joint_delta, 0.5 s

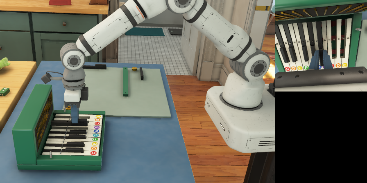R joints -9 47 78 0 55 14, 696 97 963, 0 0 -100, -10 -100 0, 10. Torso joints 551. Camera 647 1046 1571, -15 -87 -47, -99 14 5

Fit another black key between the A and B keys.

R501509493501503498490
